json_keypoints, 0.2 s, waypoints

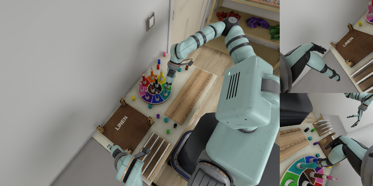R 430 -104 938, 15 3 -99, -21 98 0, 26, tips 13 13 105, 13 65 105, 5 36 61. L 397 328 1006, 0 0 -100, -100 0 0, 81, tips 13 10 103, 18 -89 104, 3 -90 105. Base. Camera 223 294 1684, 37 -32 -87, -80 -59 -12
{"right": {"points": [412.2, -107.2, 1056.8, 434.5, -126.3, 938.2, 425.0, -81.7, 938.0], "thumb": [13.1, 12.8, 105.0], "index": [13.1, 65.4, 105.4], "middle": [5.1, 36.5, 60.7]}, "left": {"points": [397.0, 327.9, 1126.0, 346.4, 328.4, 1006.1, 447.0, 328.3, 1005.8], "thumb": [12.8, 10.4, 103.3], "index": [17.8, -89.1, 104.2], "middle": [3.4, -89.5, 105.2]}, "base": [0.0, 0.0, 0.000]}

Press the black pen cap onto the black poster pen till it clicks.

{"right": {"points": [380.8, -79.1, 1052.5, 405.9, -94.4, 933.9, 389.1, -52.0, 933.7], "thumb": [13.2, 12.6, 105.0], "index": [13.2, 65.0, 105.5], "middle": [5.1, 37.0, 61.9]}, "left": {"points": [396.8, 328.3, 1125.6, 346.2, 328.7, 1005.8, 446.8, 328.7, 1005.5]}, "base": [-0.1, 0.0, 0.000]}
